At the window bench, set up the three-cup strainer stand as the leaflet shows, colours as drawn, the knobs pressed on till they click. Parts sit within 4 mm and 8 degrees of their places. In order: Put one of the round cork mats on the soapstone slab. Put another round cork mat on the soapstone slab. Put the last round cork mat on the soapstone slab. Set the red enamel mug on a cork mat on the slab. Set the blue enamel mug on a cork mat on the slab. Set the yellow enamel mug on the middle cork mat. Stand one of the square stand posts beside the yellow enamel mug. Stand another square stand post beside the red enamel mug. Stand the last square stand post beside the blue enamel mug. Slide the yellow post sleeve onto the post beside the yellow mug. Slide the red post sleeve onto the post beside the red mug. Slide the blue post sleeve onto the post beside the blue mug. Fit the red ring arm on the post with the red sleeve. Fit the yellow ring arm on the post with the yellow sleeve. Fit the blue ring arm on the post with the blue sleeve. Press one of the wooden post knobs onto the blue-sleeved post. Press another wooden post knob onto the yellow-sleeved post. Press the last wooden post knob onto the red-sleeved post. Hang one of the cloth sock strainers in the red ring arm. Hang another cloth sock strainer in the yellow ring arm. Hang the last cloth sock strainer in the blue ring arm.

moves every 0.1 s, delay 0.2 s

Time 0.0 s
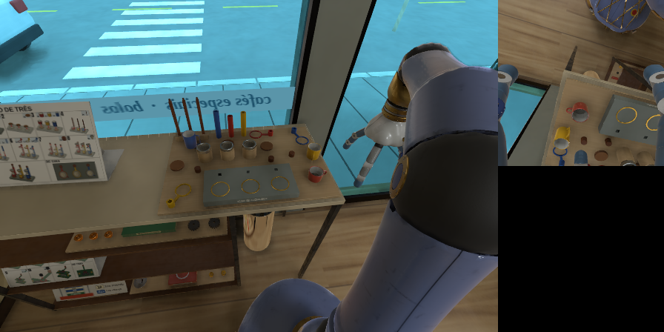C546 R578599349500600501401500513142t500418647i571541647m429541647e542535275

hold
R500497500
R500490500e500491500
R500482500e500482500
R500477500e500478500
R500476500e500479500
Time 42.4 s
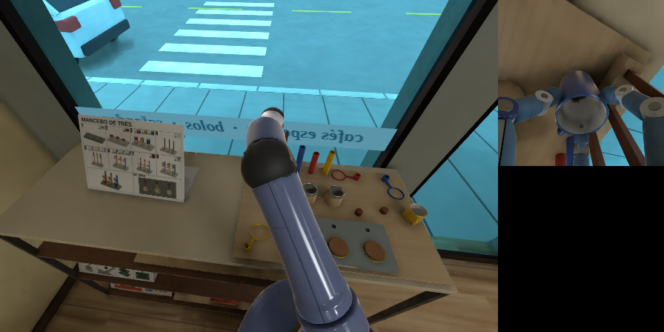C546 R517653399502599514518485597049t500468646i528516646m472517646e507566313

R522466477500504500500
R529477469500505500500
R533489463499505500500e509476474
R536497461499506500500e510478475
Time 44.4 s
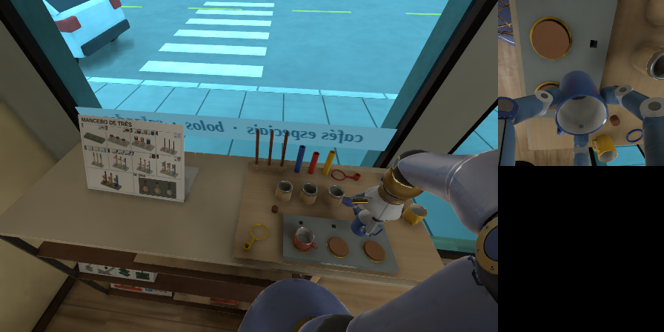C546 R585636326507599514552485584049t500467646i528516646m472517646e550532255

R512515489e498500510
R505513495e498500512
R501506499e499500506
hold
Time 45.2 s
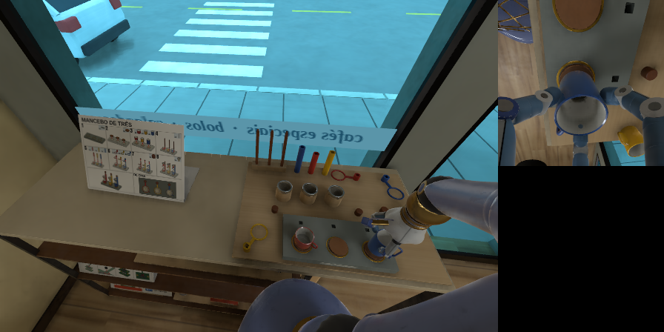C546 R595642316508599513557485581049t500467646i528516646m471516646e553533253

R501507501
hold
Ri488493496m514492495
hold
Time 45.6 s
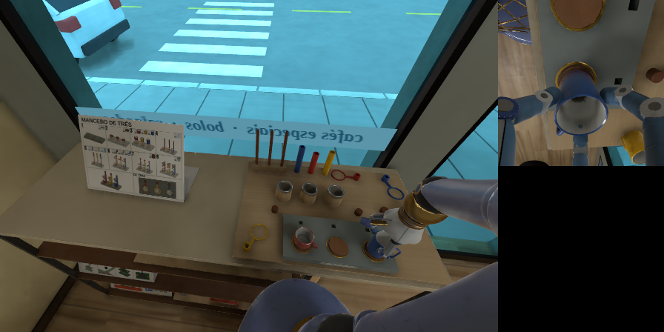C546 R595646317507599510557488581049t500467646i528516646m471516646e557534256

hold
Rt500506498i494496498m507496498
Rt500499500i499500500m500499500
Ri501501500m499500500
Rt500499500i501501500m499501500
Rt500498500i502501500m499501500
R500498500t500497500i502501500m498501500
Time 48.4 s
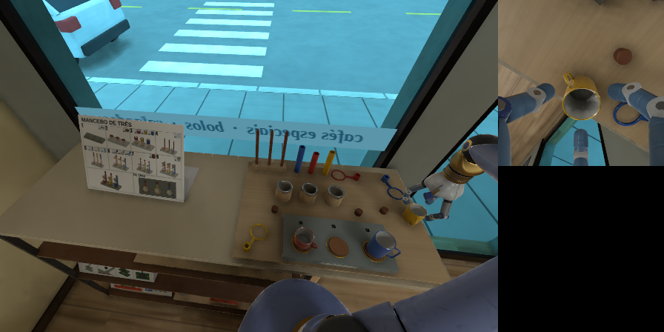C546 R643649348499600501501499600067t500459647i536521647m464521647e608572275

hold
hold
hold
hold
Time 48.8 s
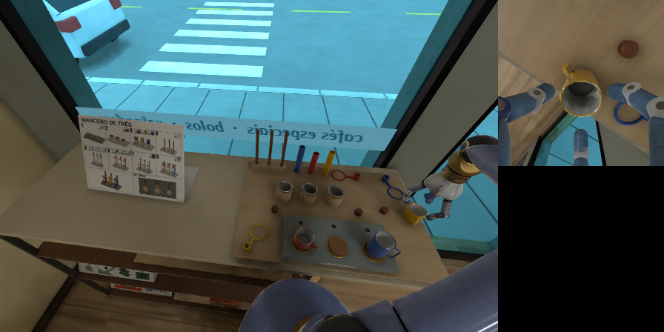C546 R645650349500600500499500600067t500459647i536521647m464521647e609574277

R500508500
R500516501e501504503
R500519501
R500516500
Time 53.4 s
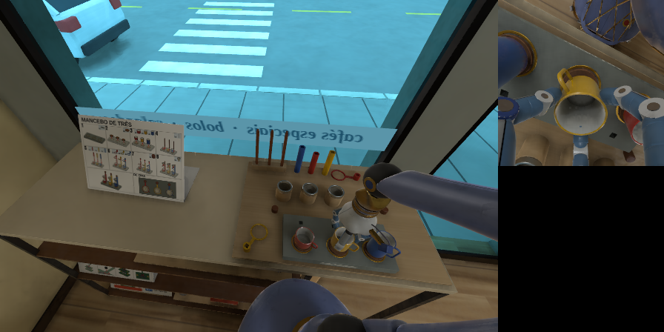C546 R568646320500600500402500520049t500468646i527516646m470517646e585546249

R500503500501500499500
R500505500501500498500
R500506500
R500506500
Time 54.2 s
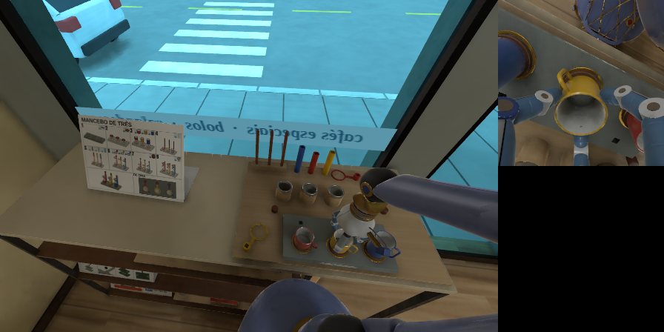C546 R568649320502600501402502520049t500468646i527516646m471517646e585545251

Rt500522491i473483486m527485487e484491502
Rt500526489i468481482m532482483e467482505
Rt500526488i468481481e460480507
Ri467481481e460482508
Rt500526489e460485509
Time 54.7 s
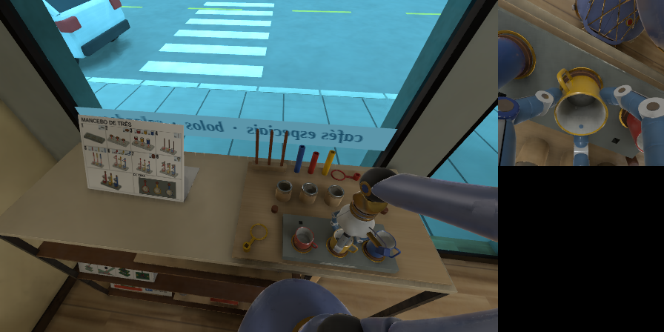C546 R568649320502600501402502519048t500469646i527516646m472517646e578541252

Re462488510
Rt500524490i469481482m530482484e464491510
Rt500512496i484490494m516491494e473494508
Rt500499500i500500501m500500501
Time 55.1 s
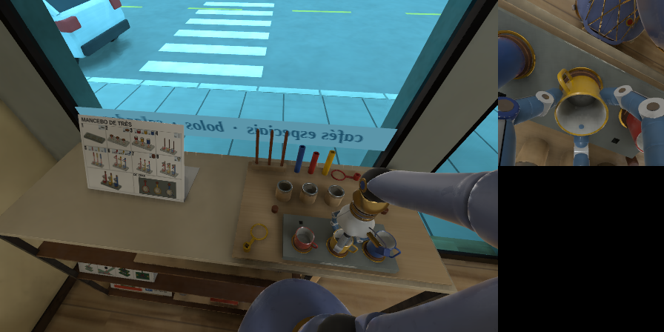C546 R568649320502600501402502519048t500469645i527516646m472517646e561535256

Ri501501500m499500500
Rt500499500i501501500m499501500
Rt500499499i501501499m499501499
Rt500497500i502501500m498501500
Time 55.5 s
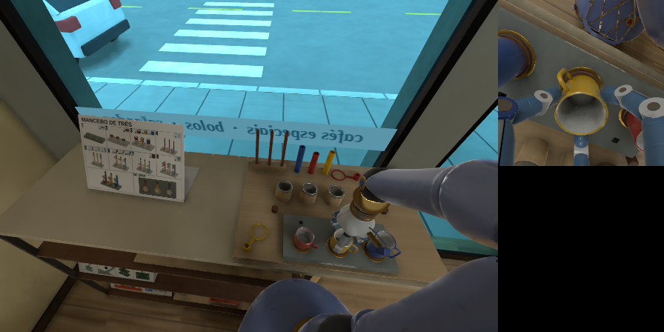C546 R568649320502600501402502519051t500467646i529517647m470518646e554533258

R500493500t500492500i507504500m494503500
R500484500t500493501e499499487
R500477500i505502500m496502501e511501479
R500473502501501500500i502501500
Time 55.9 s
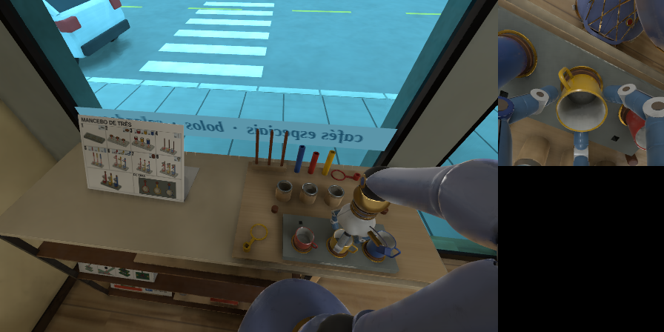C546 R568647320502600501402502519061t500461646i533519647m467520646e553533258

R496476511501505500500
R492483522500511501500
R487488533499516502500
R485487542501520503500e432499549
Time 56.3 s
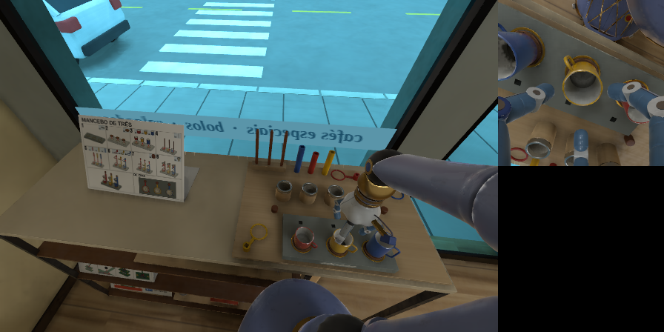C546 R567636323502600502403502525067t500459646i536521647m464521647e556534251

R483485547502522502500e432508550
R483485549502523502500e448514546
R483486550502523503500e463517542
R483486550503523503500e472518538
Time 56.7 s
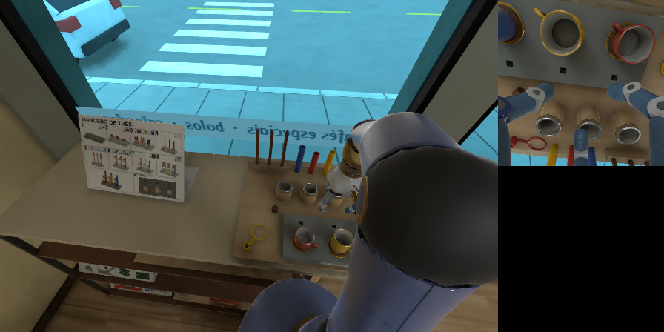C546 R560630341500600502415499553067t500459646i536521647m464521647e532534270

R482486549503523502500e478519534
R482486548503523502500e483520532
R483486548503523502500e487521531
R483485549504523502500e490522531
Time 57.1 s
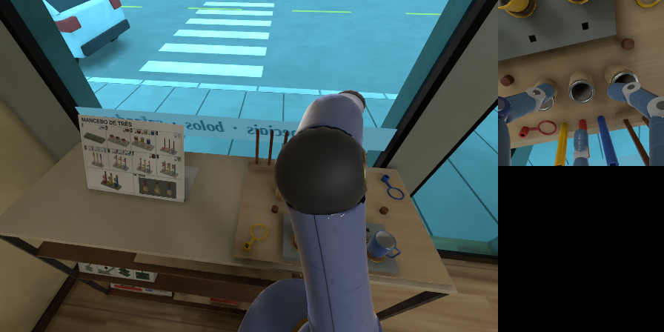C546 R552625363498600505438495578067t500459646i536521647m464521647e518542287

R483485549504524502500e493524531
R483485549504524502500e497526532
R483485549504523501500
R482485548504523501500
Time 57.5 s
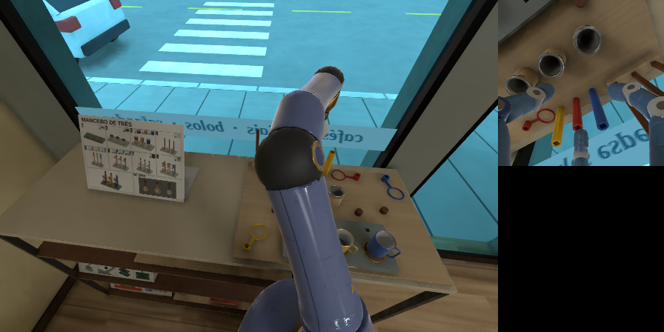C546 R544618384498600509469491595067t500459646i536521647m464521647e513553302

R484487544504521501500
R487489538503518501500
R491493528503514501500
R495498518503509501500
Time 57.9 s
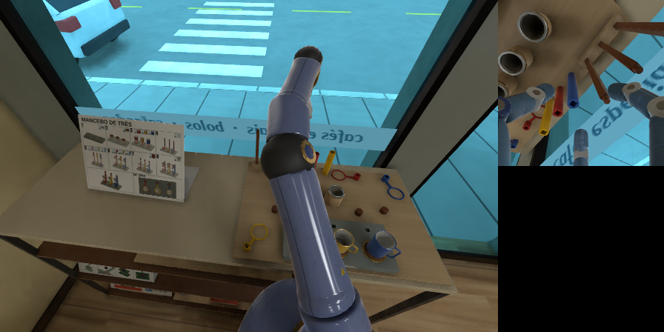C546 R536613404501599513501487599067t500459646i536521647m464521647e516565316

R498499509502504501500
hold
hold
hold
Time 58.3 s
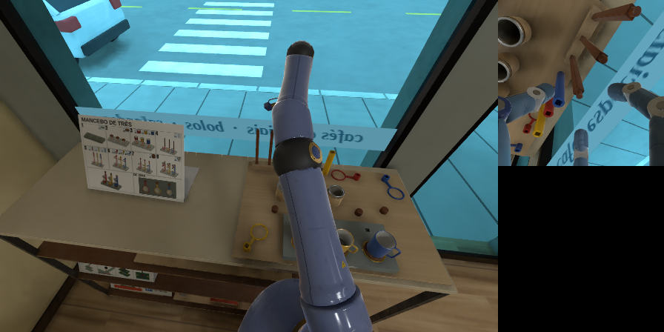C546 R534612410502599514512485598067t500459646i536521647m464521647e523573324

R500499500
hold
R500501500500501500500t500503500i497498500m503498500
R499508498t500509500i492495500m508495500
R498515497t500512500i490494500m511494500
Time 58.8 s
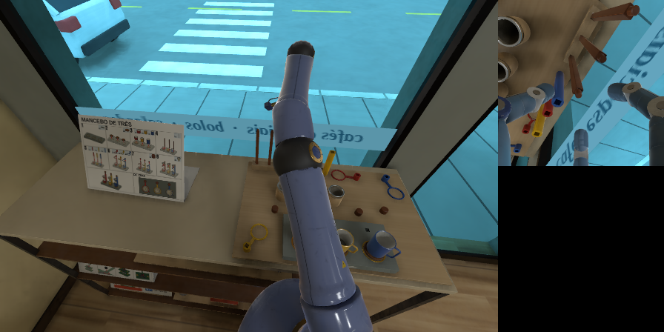C546 R534612410502599515512485598066t500459646i536521647m464521647e522573324

R498519498t500512500i489494500m511494500
R500521500t500512500i489494500m511493500
R501520500t500503499i495497498m506497498
R500515500t500512495i484491493m517490492e492505501
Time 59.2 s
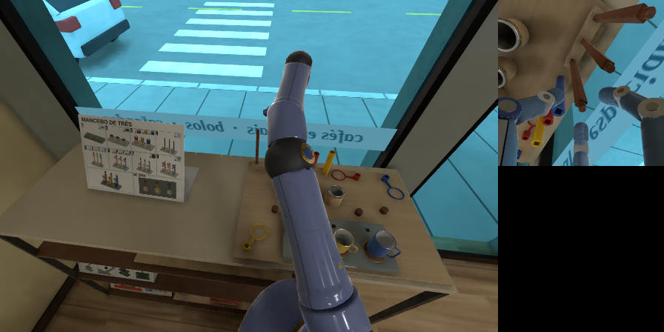C546 R533619410502599515513485598042t500472646i525515647m475515647e518572322

R500508500t500503500i497498500m503498500
Rt500507498i492495497m508495497
Rt500512495i485491492m515491492
Rt500499501i500500501m500500501
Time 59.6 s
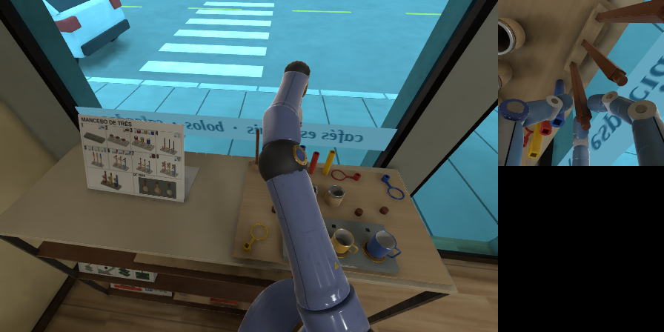C546 R533625410502599515513485598020t500480645i515509644m485508644e515574322

Rt500494504i507505504m493505504
Rt500505503i502501499m498501499
Rt500507502
Rt500507500i496497499m504497499
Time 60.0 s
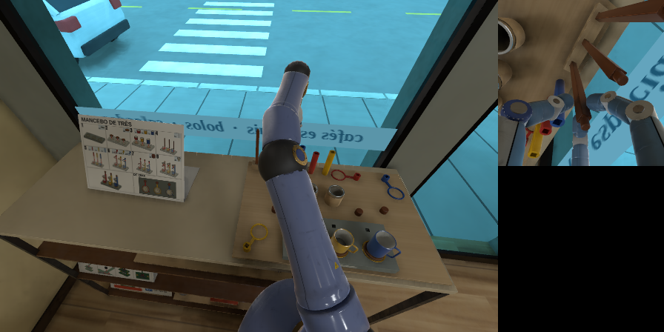C546 R533624410502599515513485598020t500481646i516509645m485508645e515574322

Ri495498502m504499502
Ri494498501m505499501
Ri495499501m505499501
Ri493499500m507499500
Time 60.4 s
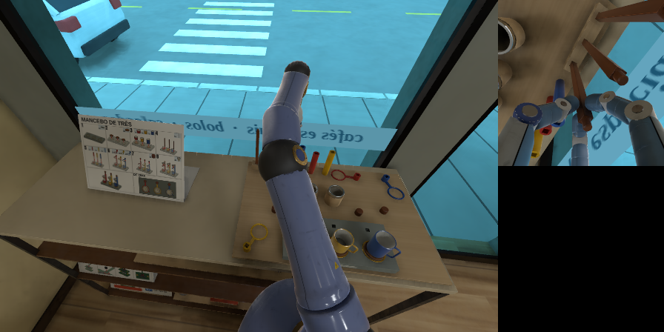C546 R533624410502599515513485598011t500489646i513506645m487506645e515574322

Ri491499500m509499500
Ri491500500m509500500
Ri489500498m511500498
Ri489500495m512499495
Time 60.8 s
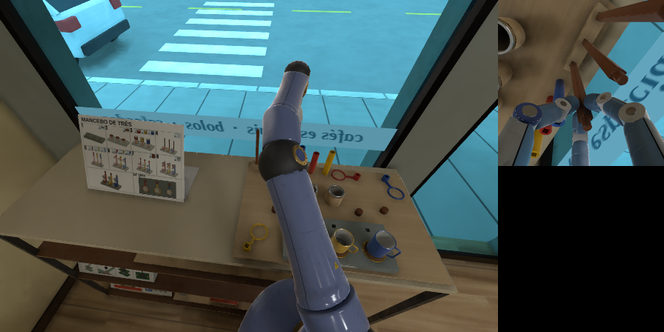C546 R533624410502599515513485598009t500489646i512506648m488506648e515574322

Ri490500495m510500495
hold
R500498500
R500490499
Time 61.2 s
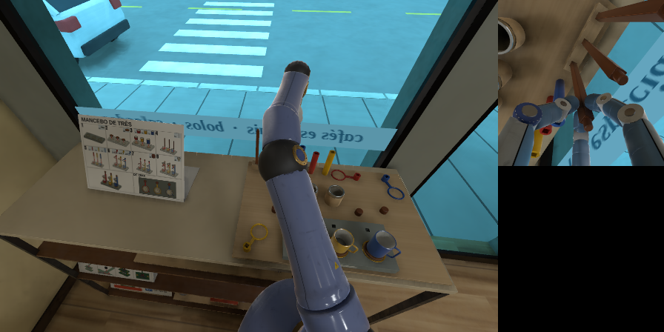C546 R533624410502599515513485598009t500489646i512507648m489507648e515574322

R500481499
R500476499
R501474497
R504470489
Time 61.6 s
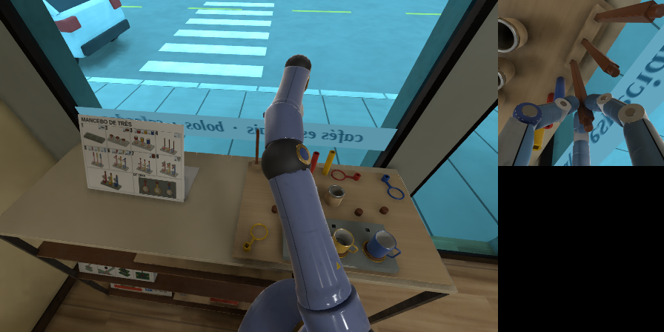C546 R533619410502599515513485598010t500489646i512507648m488507648e517573322

R508468479
R514474467
R520484458e482469467
R523493453499501500500
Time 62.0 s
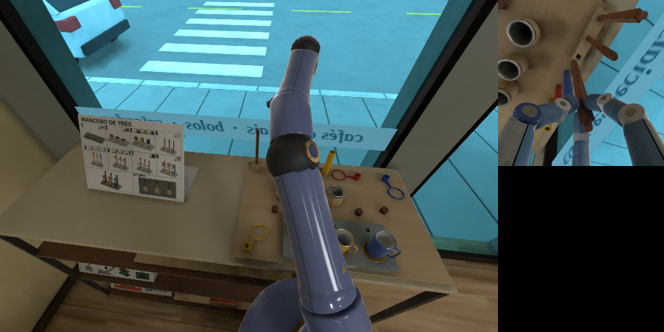C546 R536606403502599515513484598010t500489646i512507648m488507648e519567318

R525498452
R526500451
R526500451
R525500451e502478464
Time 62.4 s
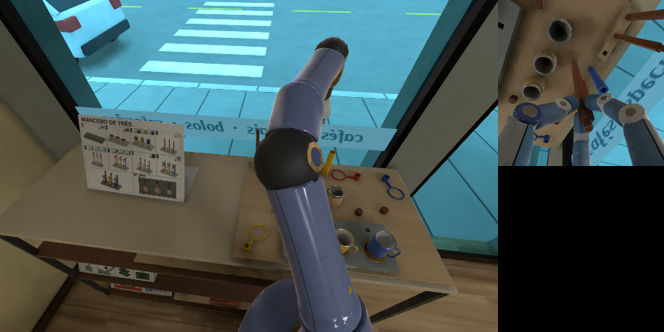C546 R546604383501599516513484598010t500489646i512507648m488507648e512553302

R525500452e504480464
R525500452e508481463
R525500451e511483463
R525502452e509487465
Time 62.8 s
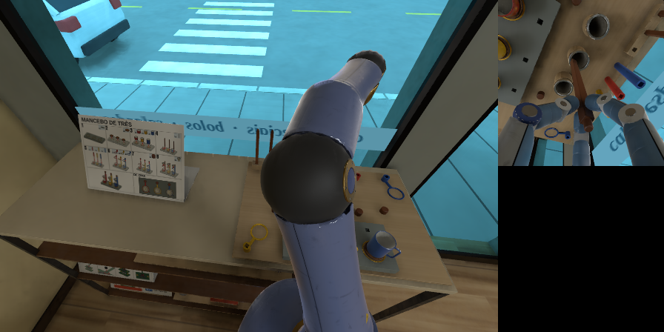C546 R557604363502599516513484598010t500489646i512507648m488507648e514543285

R523506455e503492472
R519516462
R514524472
R508524485
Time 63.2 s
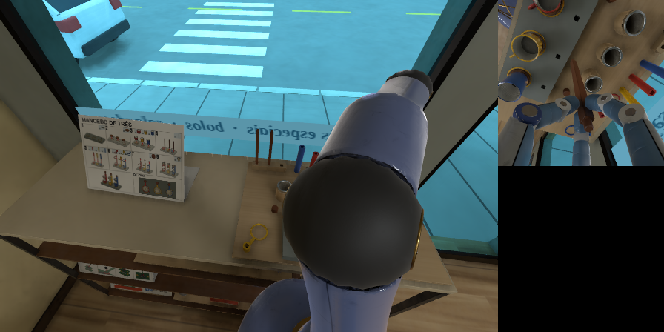C546 R567606343502599516513484598010t500489646i512507648m488507648e517537270

R503519494
R500510499
R500502500
hold
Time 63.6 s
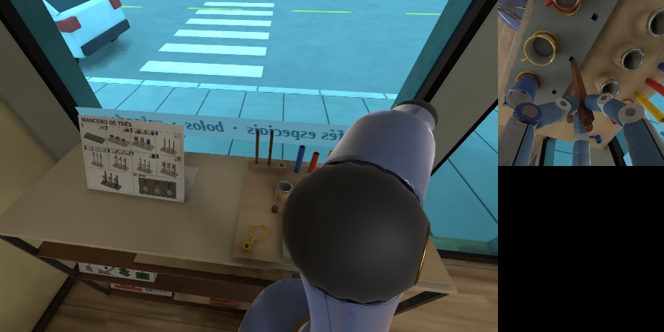C546 R571615337502599515513485598010t500489646i512507648m488507648e517536268

hold
R499502498
R498505497
R498505498
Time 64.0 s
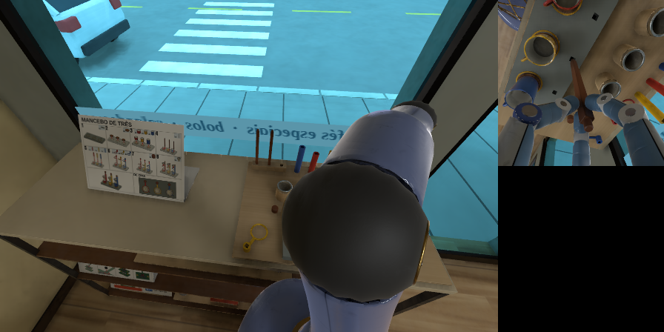C546 R571616337502599514513485598010t500489646i512507648m488507648e517536268

hold
R501502500
R501503500
R501503501
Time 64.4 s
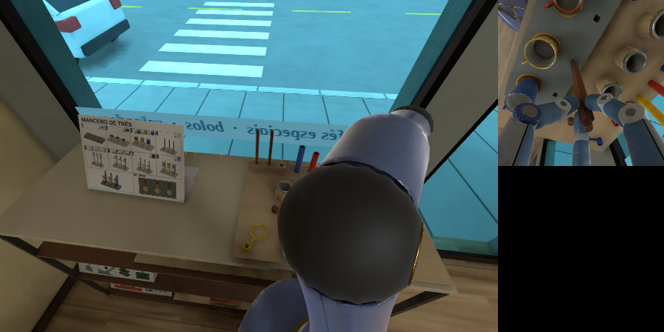C546 R570617336502599514513485598010t500489646i512507648m488507648e516537268

R500503501500499500500
R500502500
hold
hold
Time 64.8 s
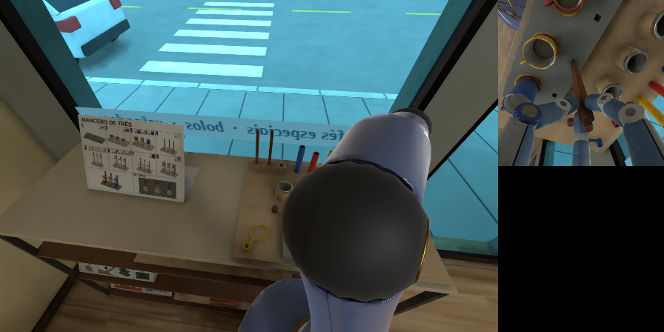C546 R570619337502599514512485598010t500489646i512507648m488507648e517536268

R499505499501500499500
R498510497502500499500
R499511498
R500511499
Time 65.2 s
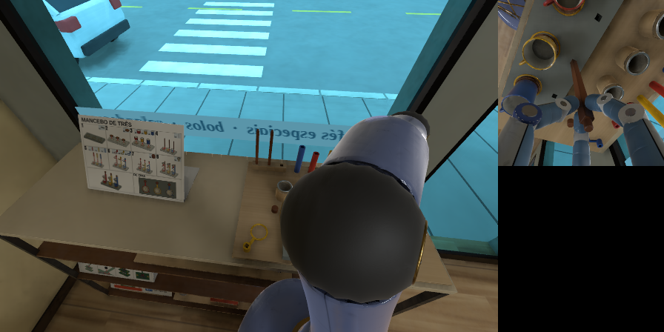C546 R570621336503599515512484598010t500489646i512507648m488507648e517536268

R500507500
R500502500
hold
hold
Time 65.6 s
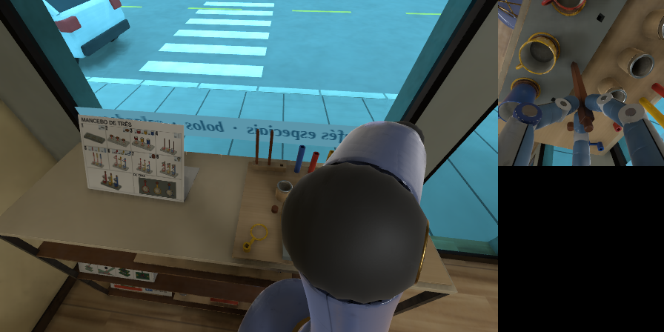C546 R570624336503599516512484598010t500489646i512507648m488507648e517536268

Ri499499499m501499499
Ri499500500m501500500
Rt500499500i501501500m499501500
R500499500t500498500i501501500m499501500
R500490500t500497500i502502500m498502500
R500480500t500496500i502502500m498502500
R499472500t500491500i506504499m494504499
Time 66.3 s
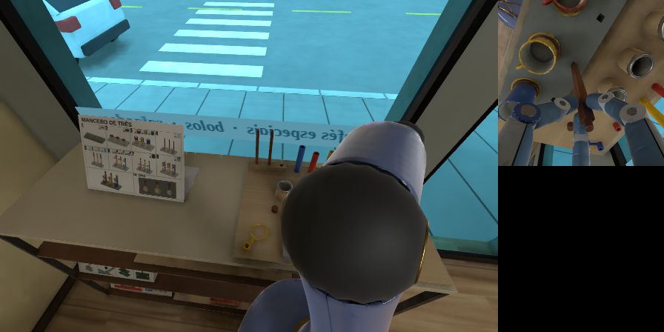C546 R570624336503599516512484598013t500487646i514508648m486508648e517536268

R498469502t500493500i505503499m495503499
R493478509i504502499m496502499
R487489518500500500500i501500499m499500499
R478496528501500500500
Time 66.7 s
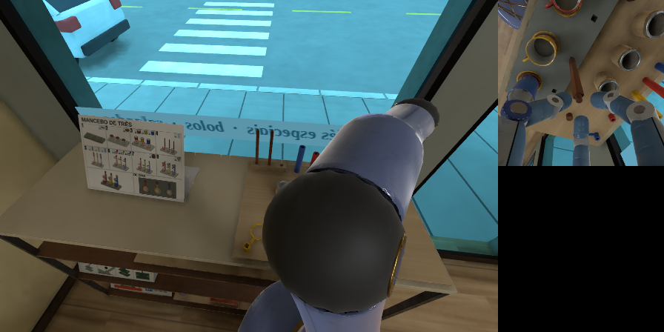C546 R569612337503599516512483598026t500479646i518511647m482511647e513537267

R471499536502500500500
R468500540502500500500
R467501542502500500500
R466501543503500500500
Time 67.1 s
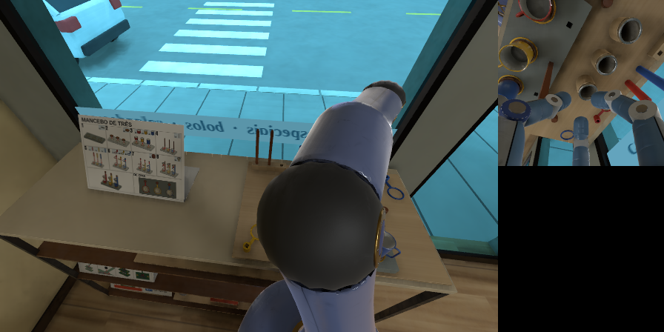C546 R558610350504598517512482598027t500479646i518511646m482511647e512538270

R466500542
R466500542503499500500
R466500543e486519527
R466500543503500501500e486521528
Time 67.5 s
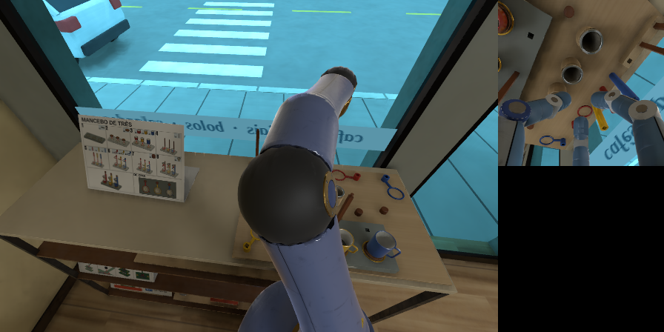C546 R544610368504598519512480597027t500479646i518511646m482511647e508543280

R466501543503500501500e489521528
R466501542503500501500e493522528
R466501542503500500500e496524529
R466500543503499500500e499526531
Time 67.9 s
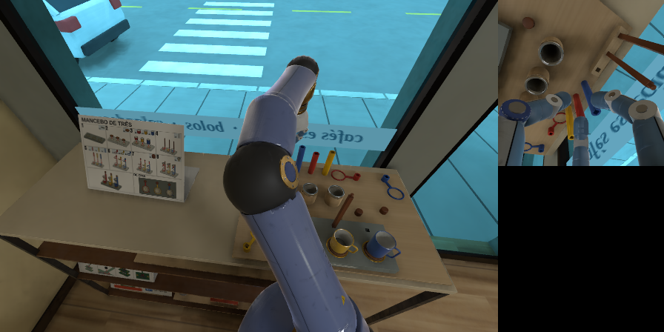C546 R529611386504598522512478597027t500479646i518511646m482511647e502552293

R467500542503499501500e503527532
R469501540503500501500
R473502535503500500500
R481504525
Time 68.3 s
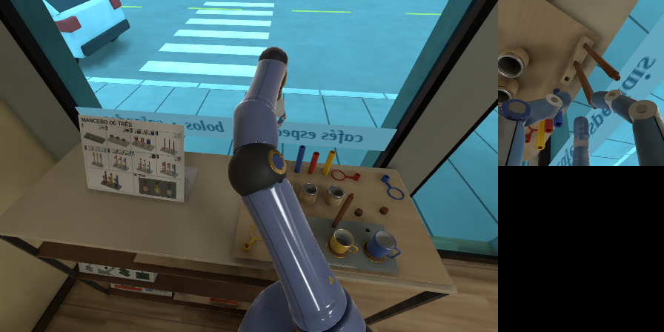C546 R514611404504597524512475596027t500479646i518511646m482511647e502564308

R488505515502499501500
R495502507
hold
hold
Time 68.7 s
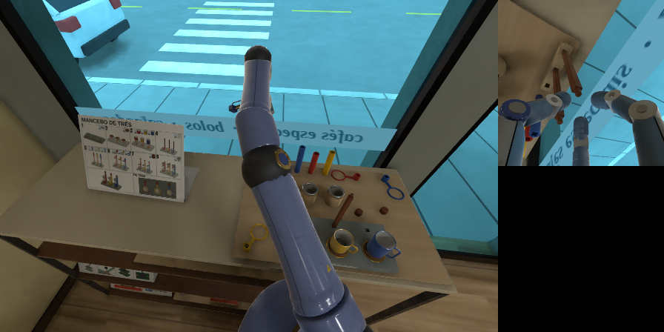C546 R506612413504596526512473596027t500479646i518511646m482511647e507574318

R500500500
R500501500
R499507499499500500500
R499515498498501501500
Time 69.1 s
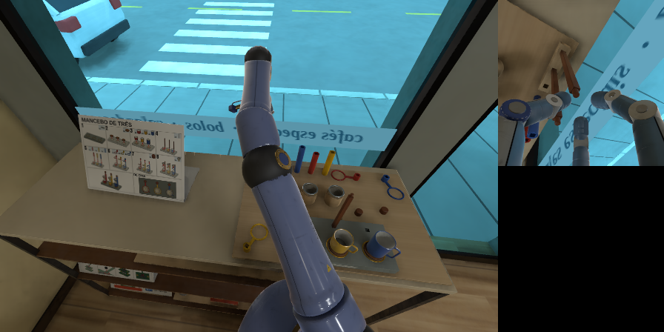C546 R506612414504596527512473596027t500479646i518511646m482511647e507574318

R500520498
R500521499
R500519500
R500517500
